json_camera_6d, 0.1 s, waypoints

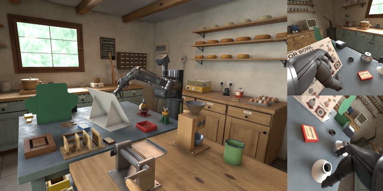R -303 31 1888, -2 98 20, -77 11 -62, 81, tips 14 -9 104, 18 89 104, 5 86 106, -8 34 55, -18 32 50. L -182 -90 1467, -17 67 72, 97 -3 26, 25, tips 13 -13 90, 14 -66 91, 5 -37 62, -8 -34 55, -18 -33 50. Base. Camera 491, 2 -98 -20
{"right": {"position": [-0.303, 0.031, 1.888], "rotation": [0.633, 0.164, -0.756, -0.774, 0.111, -0.624], "gripper": 0.081, "thumb": [0.014, -0.009, 0.104], "index": [0.018, 0.089, 0.104], "middle": [0.005, 0.086, 0.106], "ring": [-0.008, 0.034, 0.055], "little": [-0.018, 0.032, 0.050]}, "left": {"position": [-0.182, -0.090, 1.467], "rotation": [-0.196, -0.740, 0.644, 0.966, -0.033, 0.256], "gripper": 0.025, "thumb": [0.013, -0.013, 0.090], "index": [0.014, -0.066, 0.091], "middle": [0.005, -0.037, 0.062], "ring": [-0.008, -0.034, 0.055], "little": [-0.018, -0.033, 0.050]}, "base": [0.000, 0.000, 0.000]}

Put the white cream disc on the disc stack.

{"right": {"position": [-0.303, 0.031, 1.888], "rotation": [0.634, 0.159, -0.757, -0.773, 0.111, -0.624], "gripper": 0.080, "thumb": [0.012, -0.011, 0.103], "index": [0.019, 0.088, 0.105], "middle": [0.005, 0.089, 0.105], "ring": [-0.008, 0.034, 0.055], "little": [-0.017, 0.032, 0.050]}, "left": {"position": [-0.182, -0.089, 1.467], "rotation": [-0.201, -0.741, 0.641, 0.965, -0.037, 0.260], "gripper": 0.026, "thumb": [0.013, -0.013, 0.091], "index": [0.013, -0.066, 0.092], "middle": [0.005, -0.037, 0.061], "ring": [-0.008, -0.034, 0.055], "little": [-0.017, -0.033, 0.049]}, "base": [0.000, 0.000, 0.000]}
